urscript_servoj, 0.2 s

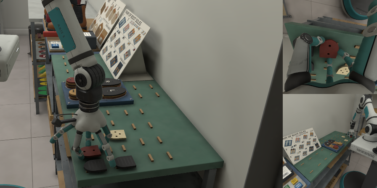R joints 42 38 109 0 32 -94, 434 -335 17, 0 0 -100, 61 79 0, 57, tips 0 -36 146, 112 -36 129, 18 26 147, -25 33 146, -112 -37 129. Torso joints 719. Base. Camera 393 -1233 641, 19 89 -42, 98 -18 8
servoj([0.7286, 0.6694, 1.9029, -0.0063, 0.5661, -1.6401])
rq_move(164)
set_thumb([0.000, -0.036, 0.146])
set_index([0.112, -0.036, 0.129])
set_middle([0.018, 0.026, 0.147])
set_ring([-0.025, 0.033, 0.146])
set_little([-0.112, -0.037, 0.129])
set_torso([0.719])
set_base([0.000, 0.000, 0.0000])

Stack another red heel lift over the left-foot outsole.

servoj([0.7277, 0.6556, 1.9064, -0.0060, 0.5759, -1.6396])
rq_move(187)
set_thumb([0.000, -0.025, 0.142])
set_middle([0.010, 0.014, 0.141])
set_ring([-0.020, 0.028, 0.144])
set_little([-0.111, -0.037, 0.129])
